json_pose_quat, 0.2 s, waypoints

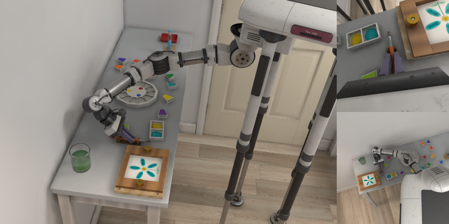R 524 452 21, -65 -24 -72, -34 94 0, 9. Base. Camera -74 1442 1099, 32 -71 -63, -89 -44 5
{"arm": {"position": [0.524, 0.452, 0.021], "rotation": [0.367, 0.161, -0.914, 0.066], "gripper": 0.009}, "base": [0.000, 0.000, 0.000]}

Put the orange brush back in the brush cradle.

{"arm": {"gripper": 0.026}}
